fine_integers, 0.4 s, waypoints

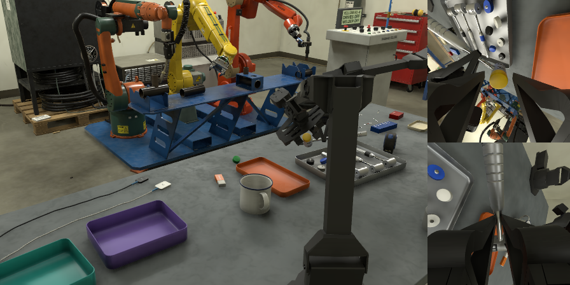R 363 -11 138, -37 63 -68, -21 65 73, 7. L 388 39 149, 22 -68 -70, 39 72 -58, 40. Camera -165 997 582, 64 -66 -39, -72 -70 1
36262,-1115,13845,5073,-26058,-10994,718,38770,3858,14880,4110,25772,-9873,3974

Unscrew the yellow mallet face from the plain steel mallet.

36266,-1121,13840,5045,-26062,-10978,0,38826,3912,14842,-4648,27546,-11783,1452
